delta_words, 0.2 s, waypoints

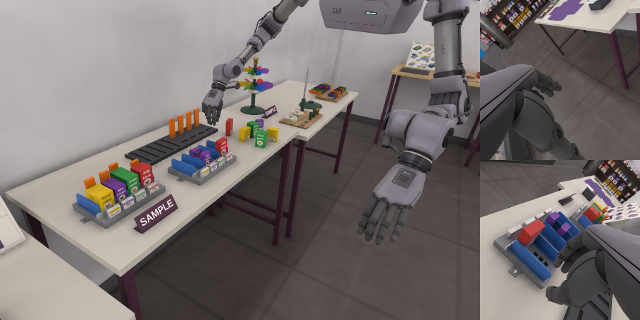R -92 514 1320, -2 100 1, -37 0 -93, 30, tips 15 24 125, 22 69 125, 5 70 125, -11 40 66, -27 38 59. L 331 440 549, 0 100 0, 74 0 67, 96, tips 15 12 123, 26 -105 124, 5 -106 125, -16 -106 122, -40 -102 103. Base. Camera 660, 2 47 88, 100 -4 0

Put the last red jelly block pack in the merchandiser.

R right 8 away 30 ccw 15 tipright 1 open 1t500500500i500500500m500500500r500500500l500500500 L right 0 tipaway 0 B500500500
